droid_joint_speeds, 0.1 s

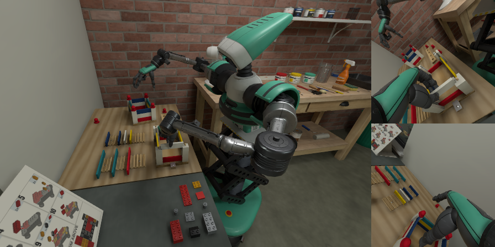R joints 106 100 -76 121 89 -60 14, 478 -388 1025, 17 3 -98, 97 16 18, 96, tips 15 -12 123, 23 103 125, 7 107 125, -10 40 66, -21 39 60. L joints 98 46 -89 103 119 -61 -56, 456 37 889, 1 -8 -100, 24 97 -8, 3, tips 15 -37 124, 24 -55 125, 5 -54 125, -10 -43 56, -22 -42 51. Torso joints 185. Base. Camera 651 649 1385, -34 -78 -52, -92 38 3

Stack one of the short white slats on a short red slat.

[0.00, 0.00, 0.00, 0.00, 0.00, 0.00, 0.00, 0.00, 0.000, 0.000, 0.000, 0.000, 0.000, 0.000, 0.000, 0.000, 0.000, 0.000, 0.000, 0.000, 0.000, 0.000, 0.000, -0.15, 0.02, -0.01, -0.03, -0.04, 0.08, -0.12, 1.00, 0.000, 0.000, 0.000, 0.000, 0.000, 0.000, 0.000, 0.000, 0.000, 0.000, 0.000, 0.000, 0.000, 0.000, 0.000, 0.000, 0.000, 0.000, 0.00]
